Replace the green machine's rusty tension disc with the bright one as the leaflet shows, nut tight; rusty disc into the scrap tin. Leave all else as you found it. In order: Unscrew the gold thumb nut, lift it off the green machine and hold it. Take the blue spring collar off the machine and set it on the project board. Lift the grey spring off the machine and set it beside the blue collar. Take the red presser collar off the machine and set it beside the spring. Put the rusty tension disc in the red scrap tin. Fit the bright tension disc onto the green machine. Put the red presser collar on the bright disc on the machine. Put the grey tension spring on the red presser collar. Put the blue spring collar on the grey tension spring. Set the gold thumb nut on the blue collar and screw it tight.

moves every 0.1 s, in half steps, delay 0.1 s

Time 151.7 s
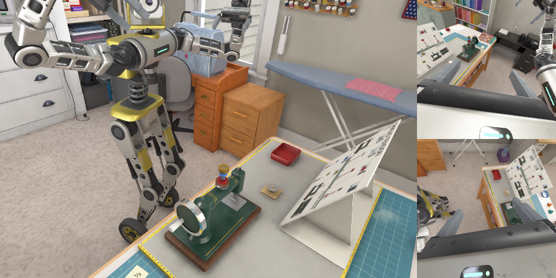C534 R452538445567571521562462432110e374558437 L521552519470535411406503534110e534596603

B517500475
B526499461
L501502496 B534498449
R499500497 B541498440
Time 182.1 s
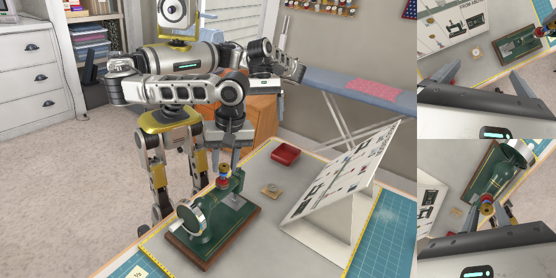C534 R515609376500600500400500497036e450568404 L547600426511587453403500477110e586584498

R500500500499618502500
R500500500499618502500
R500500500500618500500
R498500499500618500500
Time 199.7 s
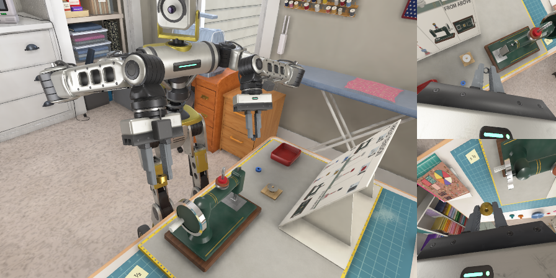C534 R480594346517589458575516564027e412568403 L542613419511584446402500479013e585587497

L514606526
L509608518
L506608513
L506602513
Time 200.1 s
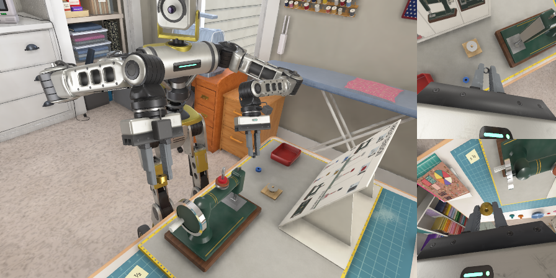C534 R480594346517589458575516564027e412568403 L545635425512584447403499478013e588599506

L507582511
L504560508
L501540503
L502526501
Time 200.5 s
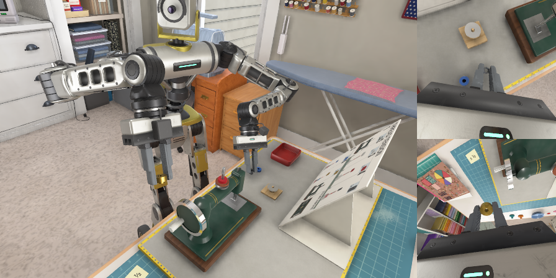C534 R480594346517589458575516564027e412568403 L546654427512584447402499478013e587608512

L499514502
L499504502500498500515
hold
hold
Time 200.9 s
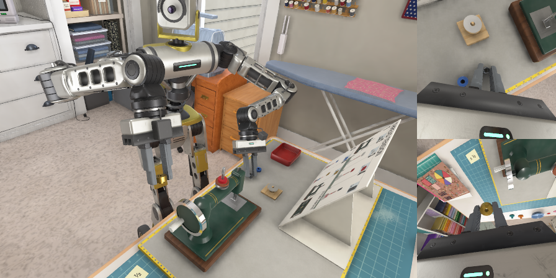C534 R480594346517589458575516564027e412568403 L546658428512584447403499477028e586610512

hold
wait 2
L501476498
L499450497500502500503
L498422495501506498500
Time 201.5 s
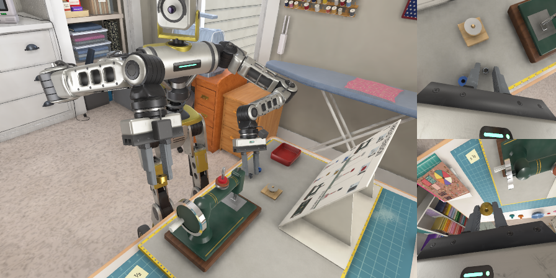C534 R480594346517589458575516564027e412568403 L546652427512584447403500478031e587607511

L494402492500510500503e512448483
L491394489500514500500e511442480
L492394487500516500503e505444479
L489392483500516500500
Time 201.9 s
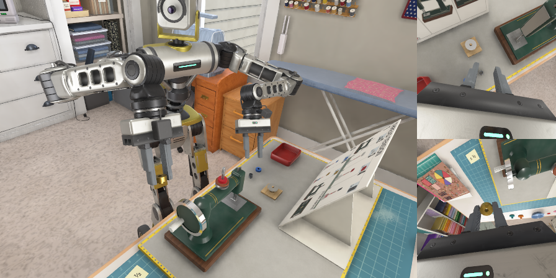C534 R480594346517589458575516564027e412568403 L545633425508584446401500486037e589599508

L486394480500516500504
L481400470500516500500
L474408457500514500500
L464422439500510500500
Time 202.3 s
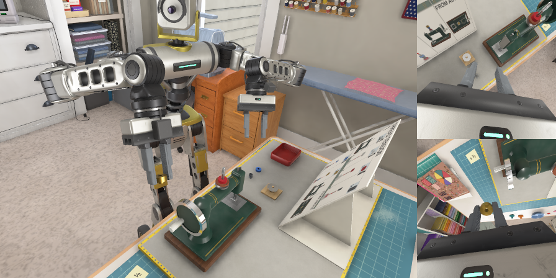C534 R480594346517589458575516564027e412568403 L541610420501584445400500498041e588587502

L454440423500508500500
L449466413500506500500
L447486408
L448498406
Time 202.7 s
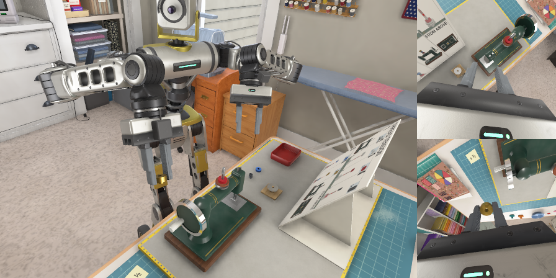C534 R480594346517589458575516564027e412568403 L531599403498584446400500504041e577579486

L446504405
L448508406498500499500
L452512412
L466518438
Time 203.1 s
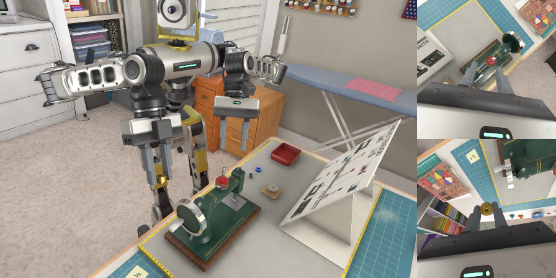C534 R480594346517589458575516564027e412568403 L519600382498584446400500504041e559576471

L483522464
L494516485
L499506496
hold
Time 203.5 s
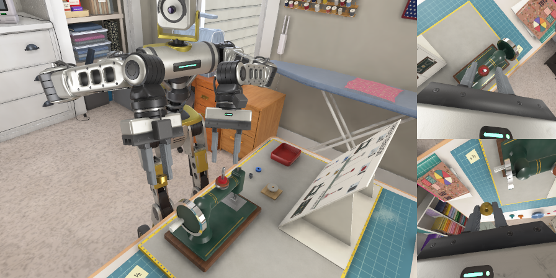C534 R481594346517589458575516564027e412568403 L515603375498584446400500504041e549576467

hold
hold
L500516500
L500534500
L501548498
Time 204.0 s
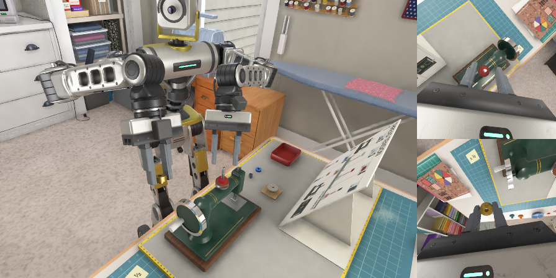C534 R480594346517589458575516564027e412568403 L515605375498584445400500504041e549577467

L500552500
L500544500
L500534500
L500520500
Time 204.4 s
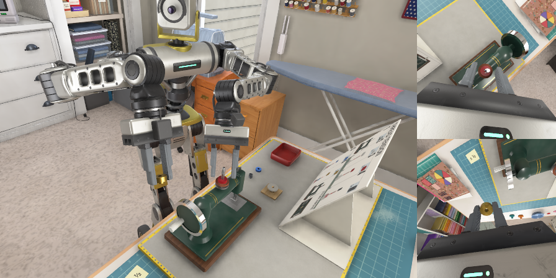C534 R480594346517589458575516564027e412568403 L515615375498584445400500504041e551582467

hold
hold
L500500500500500500478
hold
hold
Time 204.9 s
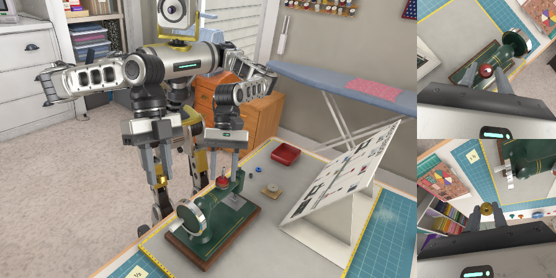C534 R480594346517589458575516564027e412568403 L515617375498584445400500504029e551583467

hold
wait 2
L500482500
L500462500
L500444500
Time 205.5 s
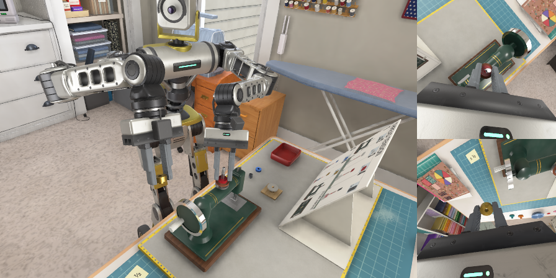C534 R480594346517589458575516564027e412568403 L515616375498584445400500504023e551583467

L502436505
L512444525500498500500
L527462550502494501500
L539482571500490500500
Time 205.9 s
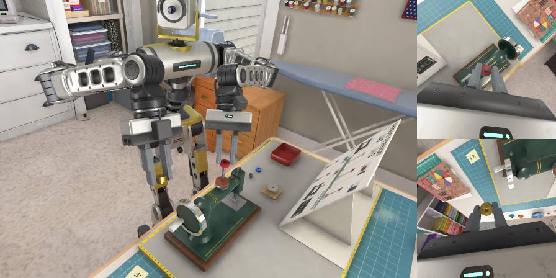C534 R480594346517589458575516564027e412568403 L516603377498584445400500503023e552576468

L546498583500488500500
L548512588502488501500
L546520588502488501500
L542538580502490501500
